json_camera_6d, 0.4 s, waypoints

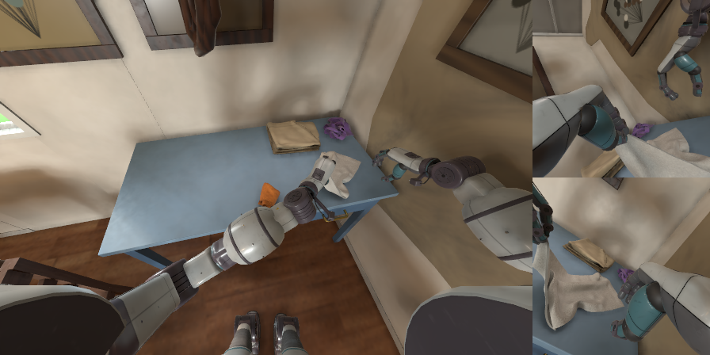R 485 -29 749, -6 40 92, -20 -90 38, 49, tips 21 23 153, 30 93 155, 5 93 154. L 242 -33 722, 37 -11 92, -33 92 24, 0, tips 19 -47 154, 30 -58 153, 5 -63 155. Base. Head 0 52. Camera 1542, 0 -62 -79
{"right": {"position": [0.485, -0.029, 0.749], "rotation": [-0.978, 0.160, -0.133, -0.200, -0.904, 0.378], "gripper": 0.049, "thumb": [0.021, 0.023, 0.153], "index": [0.030, 0.093, 0.155], "middle": [0.005, 0.093, 0.154]}, "left": {"position": [0.242, -0.033, 0.722], "rotation": [0.871, 0.388, -0.301, -0.326, 0.915, 0.236], "gripper": 0.000, "thumb": [0.019, -0.047, 0.154], "index": [0.030, -0.058, 0.153], "middle": [0.005, -0.063, 0.155]}, "base": [0.000, 0.000, 0.000], "head": [0.001, 0.908]}

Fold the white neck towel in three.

{"right": {"position": [0.488, -0.032, 0.739], "rotation": [-0.978, 0.163, -0.131, -0.200, -0.913, 0.357], "gripper": 0.049, "thumb": [0.021, 0.024, 0.153], "index": [0.030, 0.092, 0.155], "middle": [0.005, 0.093, 0.154]}, "left": {"position": [0.246, -0.093, 0.685], "rotation": [0.878, 0.377, -0.295, -0.325, 0.922, 0.212], "gripper": 0.000, "thumb": [0.022, -0.057, 0.151], "index": [0.029, -0.055, 0.152], "middle": [0.006, -0.059, 0.153]}, "base": [0.000, 0.000, 0.000], "head": [0.003, 0.909]}
